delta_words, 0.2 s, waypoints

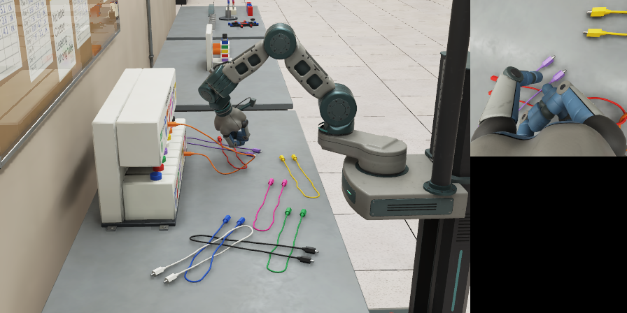R 18 743 1998, 36 86 36, -39 49 -78, 6, tips 0 -29 158, -23 0 94, 0 -4 147, 14 0 121. Base. Camera 789, 0 37 93, 100 1 0

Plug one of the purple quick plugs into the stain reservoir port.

R left 1 down 16 near 2 close 1t500500500i500500503m500500500r503500495
